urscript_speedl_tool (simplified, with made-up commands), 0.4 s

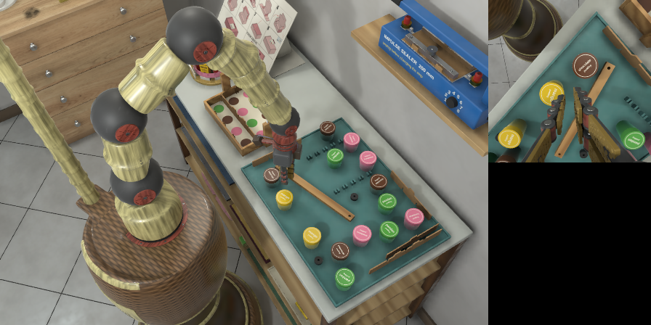R 26 1259 818, 0 100 1, 26 -1 97, 15. Base. Camera 2199, -7 82 57, 100 8 0

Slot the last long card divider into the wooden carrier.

speedl(in_tool([-0.214, -0.103, 0.003, 0.00, -0.01, -0.44]), a=5)
rq_move(226)
set_base([0.000, 0.000, 0.000])
